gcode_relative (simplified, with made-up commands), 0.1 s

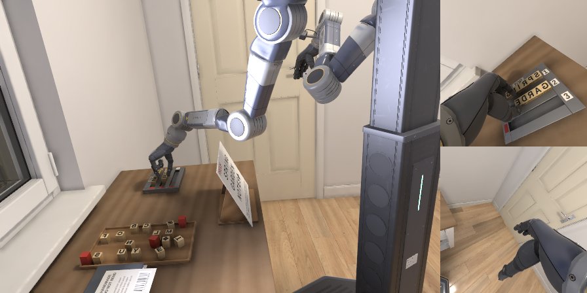R 422 -165 335, 0 0 -100, 100 0 0, 96, tips 15 -12 123, 21 106 124, 4 106 125, -13 107 122, -28 104 102. L 543 451 48, -1 0 -100, -48 -88 0, 14, tips 15 -27 124, 15 -67 126, 6 -45 63, -10 -43 56, -22 -42 51. Base. Camera -587 724 550, 85 -40 -34, -46 -88 -10

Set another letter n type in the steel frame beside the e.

T2 G91 G1 X-18.5 Y11.1 Z10.4 A0.0 B-0.1 C4.8 S14.1
T2 M100 (index) -0.5 1.4 -0.4
T2 M100 (middle) 0.0 0.0 2.0
T2 M100 (ring) 0.0 0.0 2.0
T2 M100 (little) -0.6 0.2 2.8
